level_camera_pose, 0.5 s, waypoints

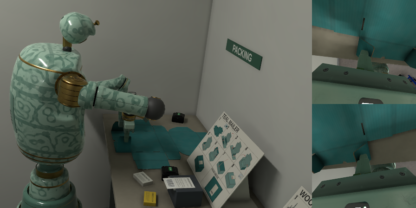R -68 799 1655, -4 99 14, 18 14 -97, 0. L -117 798 1876, 2 99 -13, 20 -13 -97, 0. Base. Camera 869, 3 34 94, 100 -10 0
R483700664496599514518514403000 L471700719502599487520487403000 B500500500

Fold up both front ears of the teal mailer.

R481710673496599514518515403000 L473710709502599486520486403000
